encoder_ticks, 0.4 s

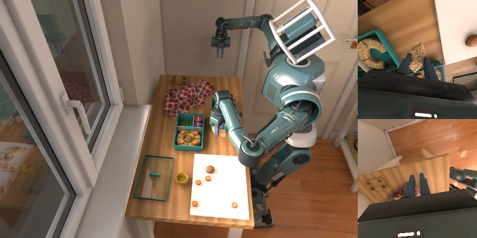R joints 117 84 -105 115 -83 100 -58, 359 -400 154, -1 -1 -100, -100 1 0, 13. L joints 86 51 -83 125 -90 94 41, 362 174 94, 1 0 -100, 55 83 0, 32. Torso joints 415. Base. Camera 438 1136 1099, 9 -71 -70, -100 -10 -3
3385,3006,849,3358,1109,3186,1388,13,3029,2626,1099,3475,1022,3121,2513,32,415,0,0,2048

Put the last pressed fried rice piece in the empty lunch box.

3385,3006,848,3359,1109,3186,1388,13,3024,2394,1087,3392,997,3124,2543,31,415,0,0,2048
